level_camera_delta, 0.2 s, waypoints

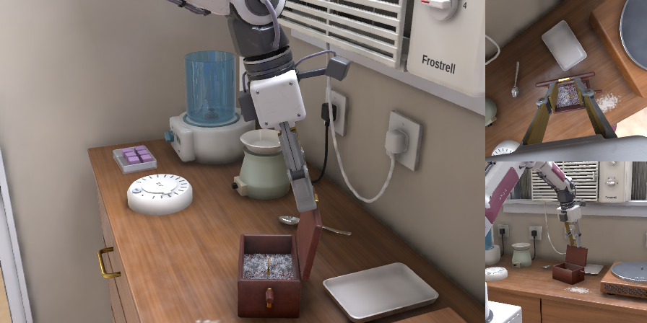R 85 352 712, 27 96 -1, -2 0 -100, 36. Camera 527, 0 40 92, 100 0 0

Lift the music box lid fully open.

R478499498501490499495
